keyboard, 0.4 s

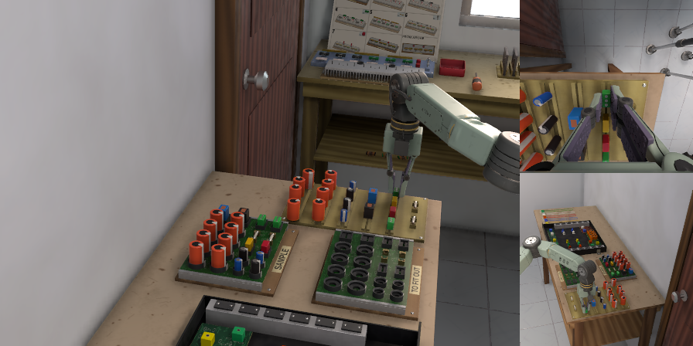R 345 775 1560, 0 100 1, 97 0 -24, 13. Base. Camera 809, 1 43 90, 100 -3 0

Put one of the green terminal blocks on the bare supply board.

> a5 r32 s21 x13
